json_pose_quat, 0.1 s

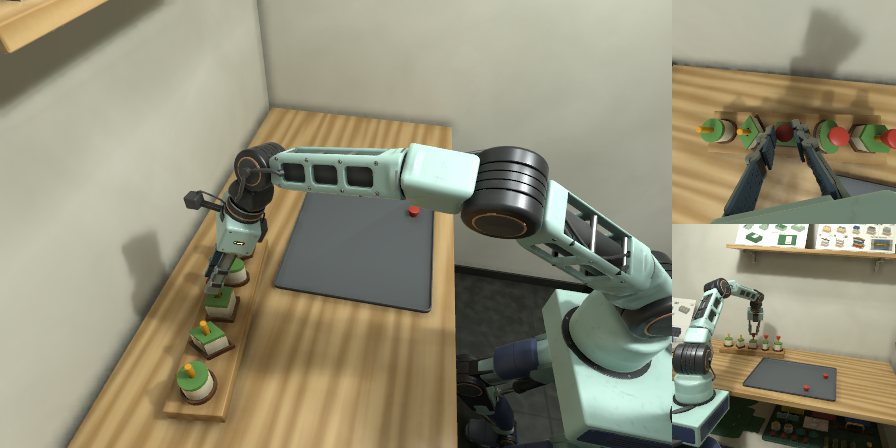R 776 40 970, 41 18 -89, 40 -91 0, 28. Base. Camera 454 461 1606, 13 -69 -71, -98 -20 1
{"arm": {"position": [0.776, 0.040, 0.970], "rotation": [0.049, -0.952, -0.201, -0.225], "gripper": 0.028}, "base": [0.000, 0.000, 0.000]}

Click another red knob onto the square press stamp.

{"arm": {"position": [0.776, 0.040, 0.965], "gripper": 0.000}}
